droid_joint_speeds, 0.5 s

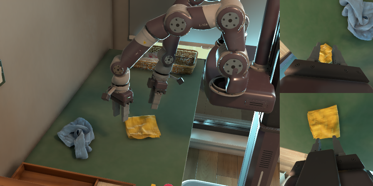R joints -40 26 48 93 13 0 3, 352 59 900, 18 15 -97, 41 -91 -7, 41. L joints 5 12 76 53 0 39 -126, 451 223 932, 0 0 -100, 85 -53 0, 39. Torso joints 794. Base. Camera 126 1312 1744, 19 -83 -53, -97 -24 2

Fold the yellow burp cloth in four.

[0.19, 0.34, -0.15, -0.34, -0.09, 0.36, -0.07, 0.57, 0.00, 0.00, 0.00, 0.00, 0.00, 0.00, 0.00, 0.59, 0.000, 0.000, 0.000, 0.000]
